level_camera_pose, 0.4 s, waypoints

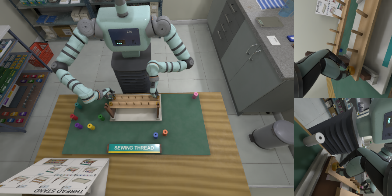R -282 812 456, 42 90 -9, 32 -5 94, 1, tips 12 29 104, 13 49 105, 6 37 62. L 27 812 453, 37 91 -18, 32 5 95, 1, tips 11 -29 104, 13 -49 105, 6 -36 62. Base. Camera 913, -5 88 48, 100 5 0
R429703364542590491532495594001t500500500i500500500m500500500 L507703363537591482532505595001t500500500i500500500m500500500 B500500500

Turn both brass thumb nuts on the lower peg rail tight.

R430704365527591468581496558002t500499500 L507705364521591464581504559002t504501501m500500499
